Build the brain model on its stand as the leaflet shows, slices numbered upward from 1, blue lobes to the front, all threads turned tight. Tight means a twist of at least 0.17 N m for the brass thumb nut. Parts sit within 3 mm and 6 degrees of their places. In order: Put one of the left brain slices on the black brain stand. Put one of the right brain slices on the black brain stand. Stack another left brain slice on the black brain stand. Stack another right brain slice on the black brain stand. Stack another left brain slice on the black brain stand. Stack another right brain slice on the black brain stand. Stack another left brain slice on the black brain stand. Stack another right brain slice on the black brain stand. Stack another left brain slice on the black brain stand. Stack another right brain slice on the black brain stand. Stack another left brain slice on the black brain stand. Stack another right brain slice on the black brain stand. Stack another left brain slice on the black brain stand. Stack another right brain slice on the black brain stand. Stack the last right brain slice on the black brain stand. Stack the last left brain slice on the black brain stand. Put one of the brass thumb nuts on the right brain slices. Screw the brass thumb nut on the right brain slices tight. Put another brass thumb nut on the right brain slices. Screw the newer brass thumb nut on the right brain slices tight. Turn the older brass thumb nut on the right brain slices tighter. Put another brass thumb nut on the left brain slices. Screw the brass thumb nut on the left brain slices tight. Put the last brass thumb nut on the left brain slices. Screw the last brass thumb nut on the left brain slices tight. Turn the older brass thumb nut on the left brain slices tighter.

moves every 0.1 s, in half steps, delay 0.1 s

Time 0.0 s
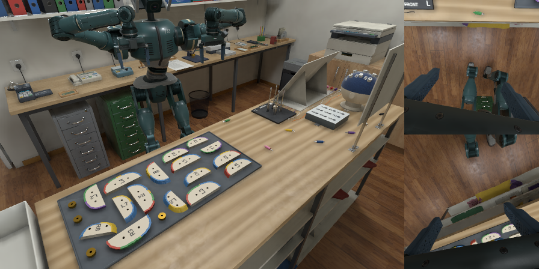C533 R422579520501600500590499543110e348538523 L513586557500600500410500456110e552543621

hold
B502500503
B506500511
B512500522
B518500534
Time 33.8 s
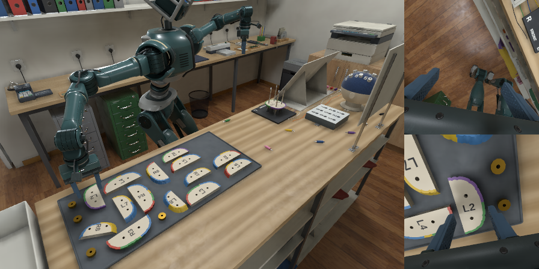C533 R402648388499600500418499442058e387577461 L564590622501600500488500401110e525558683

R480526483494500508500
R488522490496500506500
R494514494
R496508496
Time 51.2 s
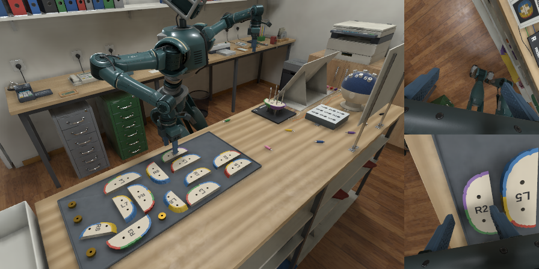C533 R465650450499600502561502421063e402566477 L581590633501600500487500401110e543558695

hold
hold
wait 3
R498500500
hold
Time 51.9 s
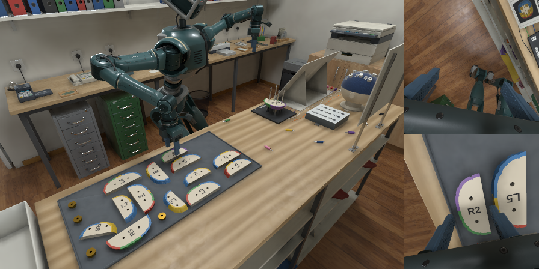C533 R467650449500600500561500421063e402567476 L581590633501600500487500401110e543558695

hold
hold
R500512498
R500524498
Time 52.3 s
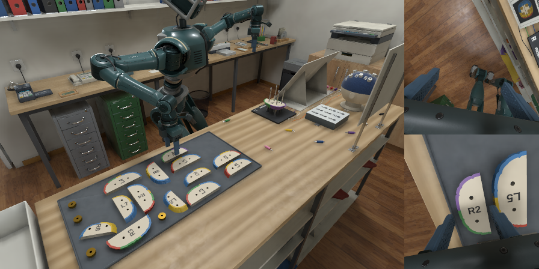C533 R466650449500600500561500421063e402567476 L581590633501600500487500401110e543558695

R500524500
R500520500
R500512500
hold
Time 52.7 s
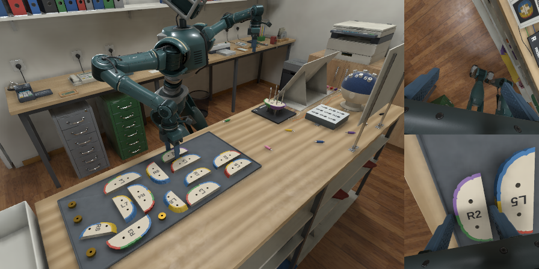C533 R466655448500600500561500421063e404567474 L581590633501600500487500401110e543558695

hold
hold
R500500500500500500460
R500500500500500500460
R500500500500500500460
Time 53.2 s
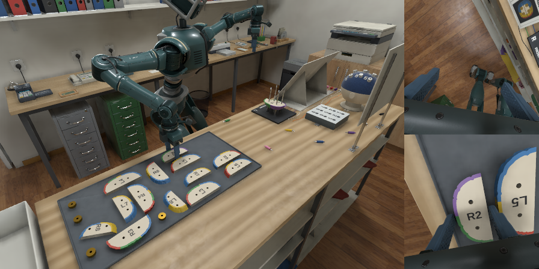C533 R466655448500600500561500421056e404567474 L581590633501600500487500401110e543558695

R500500500500500500490
R500500500500500500490
R500500500500500500490
R500488500
R502468502e488498512
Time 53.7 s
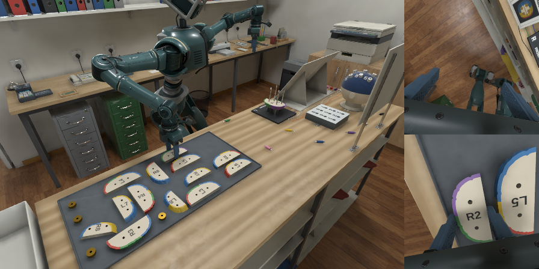C533 R466655448500600500561500421053e404567474 L581590633501600500487500401110e543558695

R522458511500506500500e498504502
R555460527500516500500e519508477
R583466538500524500500e541512455
R599468545500530500500e558518440
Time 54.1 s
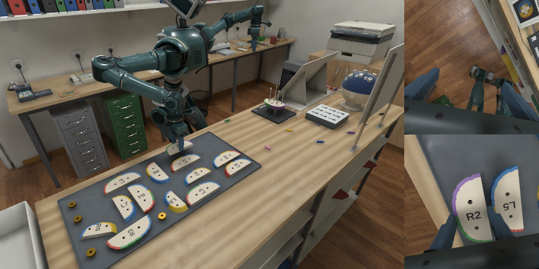C533 R475646452500600500554500416052e405568473 L581590633501600500487500401110e543558695

R605468551500532500500
R605468553500532500500
R605470555500532500500
R606470557500532498500
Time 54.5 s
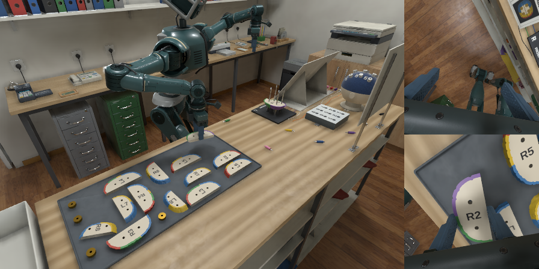C533 R498639464500600500533500406052e422571459 L581590633501600500487500401110e543558695

R604468559500534498500
R602468561502534500500
R602468561500534500500
R600466565500536498500e632494491
